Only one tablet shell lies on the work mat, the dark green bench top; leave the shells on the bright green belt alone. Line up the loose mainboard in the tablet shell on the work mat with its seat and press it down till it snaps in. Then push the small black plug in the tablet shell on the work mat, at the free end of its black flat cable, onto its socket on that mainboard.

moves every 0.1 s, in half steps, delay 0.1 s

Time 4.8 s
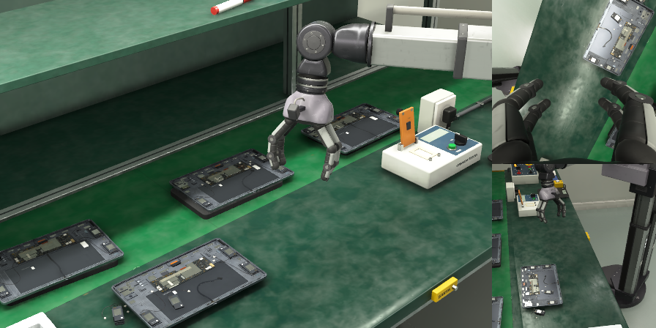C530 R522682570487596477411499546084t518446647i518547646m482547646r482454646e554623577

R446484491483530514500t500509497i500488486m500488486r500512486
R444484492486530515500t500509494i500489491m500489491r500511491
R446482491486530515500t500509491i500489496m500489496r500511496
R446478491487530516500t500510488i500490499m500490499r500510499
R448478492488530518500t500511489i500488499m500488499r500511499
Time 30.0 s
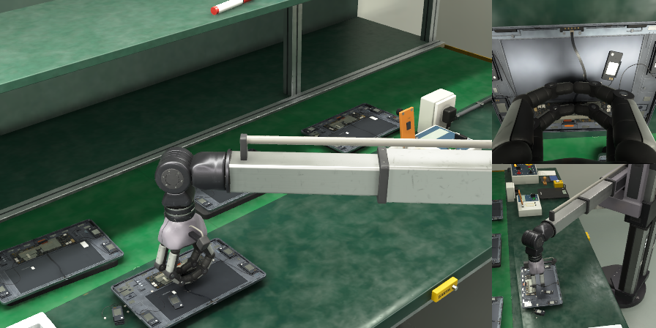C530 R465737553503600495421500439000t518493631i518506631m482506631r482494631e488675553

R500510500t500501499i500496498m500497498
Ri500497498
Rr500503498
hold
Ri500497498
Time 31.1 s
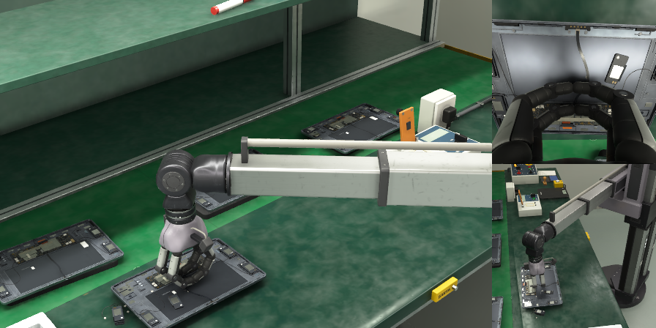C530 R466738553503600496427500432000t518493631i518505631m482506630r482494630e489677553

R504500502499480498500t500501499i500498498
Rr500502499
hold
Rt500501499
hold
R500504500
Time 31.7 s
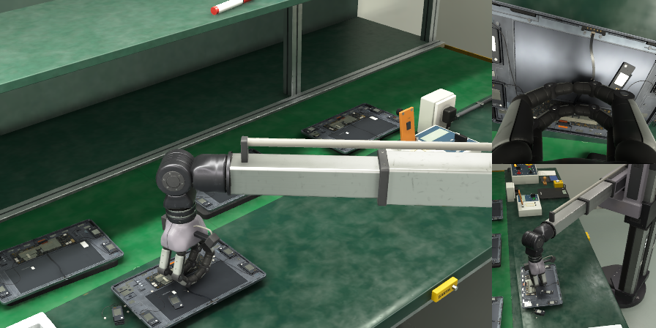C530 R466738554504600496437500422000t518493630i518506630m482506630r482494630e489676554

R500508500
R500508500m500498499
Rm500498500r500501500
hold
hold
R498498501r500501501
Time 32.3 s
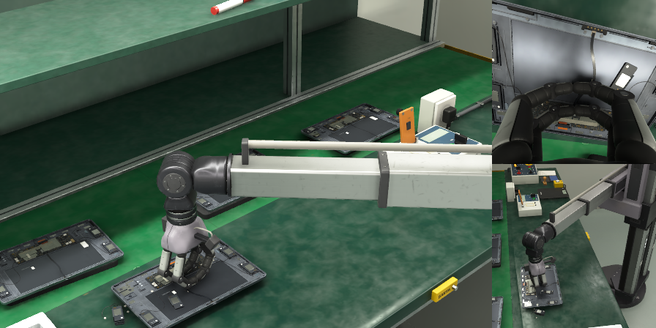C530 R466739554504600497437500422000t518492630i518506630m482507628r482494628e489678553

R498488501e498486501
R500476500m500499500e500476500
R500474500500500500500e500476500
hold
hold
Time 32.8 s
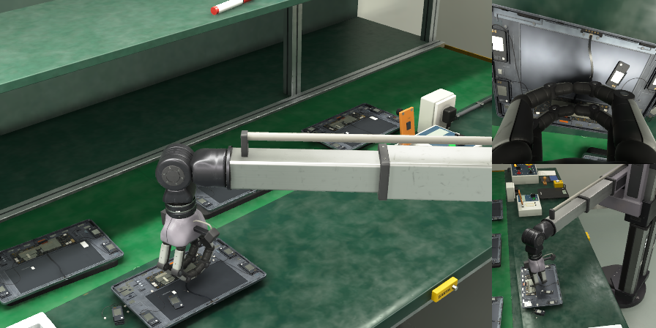C530 R466734554504600497437500422000t518492630i518506630m482507629r482493629e489674553

Rm500498499
hold
hold
R502500499500500507500t500499501i500501500m500501501r500499501
R504500499501500516500t500488504i500513505m500514506r500486506
R509498499502500525500t500474508i500528508m500529509r500471509
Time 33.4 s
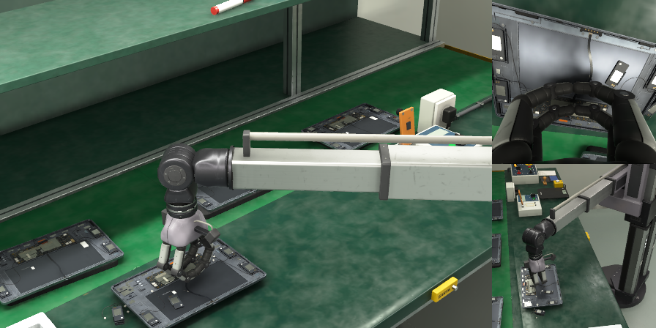C530 R466735554500600497437498422000t518492631i518506631m482508630r482493630e490673553

R509494499504500531500t500472506i500531507m500531507r500469507
R512490499504500534500
R516486499502500535500m500510501r500490501
R518482498502500535500t500498500m500503500r500497500
R518478498504500534500i500501500
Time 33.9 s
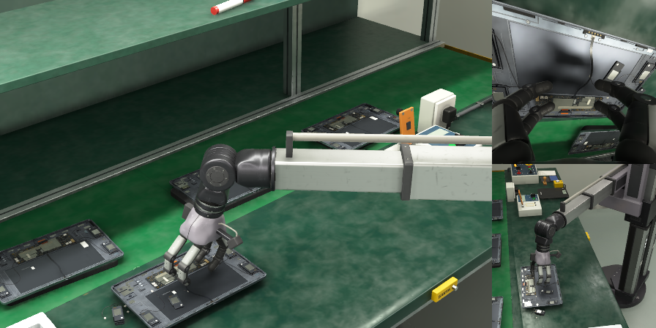C530 R469732553471596499441481422060t518462638i518538638m482540638r482461639e509673552

R521474498504500534500t500501500m500499500
R525470498504500534500t500500501r500501500
R528466498503500532500
R532460497502500535500i500499500m500499500
R532456497502500535500r500501500
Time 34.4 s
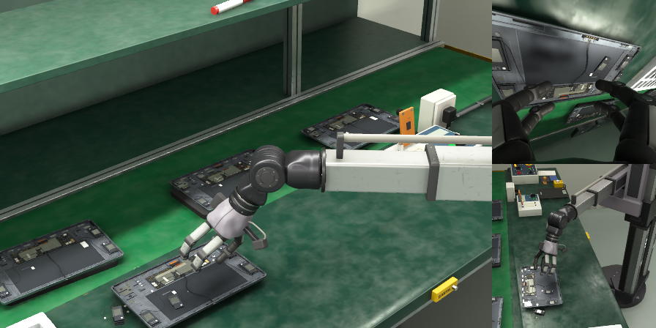C530 R474724553443582501449466421061t518462639i518539638m482539638r482461639e532673550

R534456496504500534500
R528462498504500527500
R521470498502500521500
R512482499
hold
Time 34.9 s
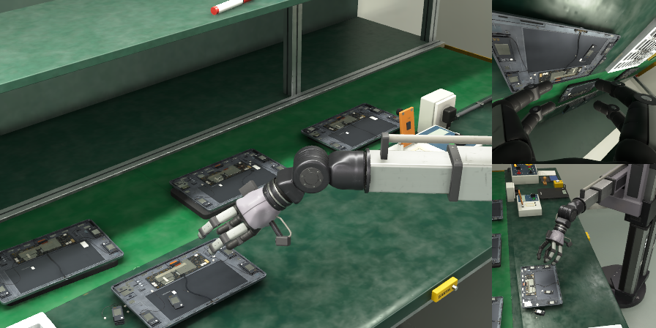C530 R481713552424565503459456420060t518462639i518538638m482539638r482462639e552673548

hold
hold
hold
hold
hold
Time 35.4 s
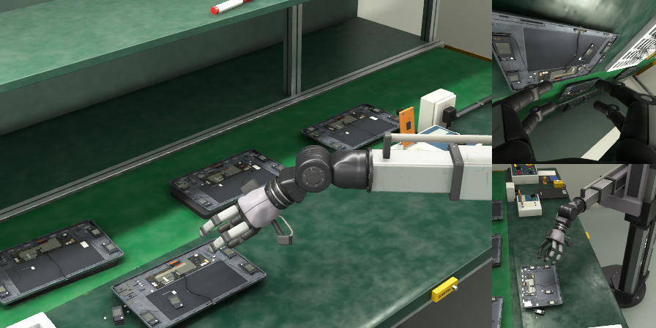C530 R481713552424565503459456420060t518462639i518538638m482539638r482462639e553673548

hold
hold
hold
hold
hold
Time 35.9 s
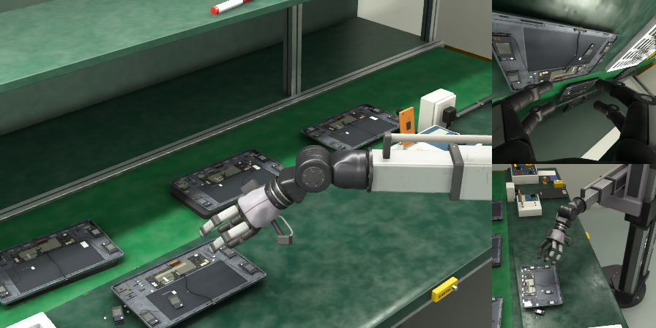C530 R481713552424565503459456420060t518462639i518538638m482539638r482462639e553673548

done
